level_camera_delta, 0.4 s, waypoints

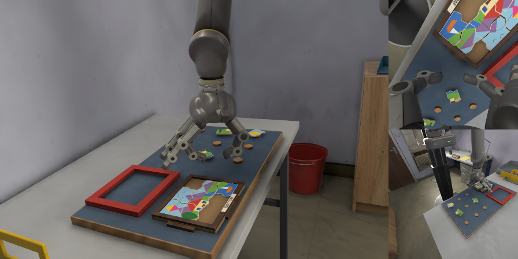R 19 354 735, -4 100 -1, -98 -4 -17, 42, tips 0 -34 158, 30 124 157, 0 31 161, -30 124 157. Base. Camera 1182, -3 35 94, 100 9 0

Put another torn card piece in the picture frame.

R494500527500587500499t500500500i500500500m500500500r500500500 B500500500
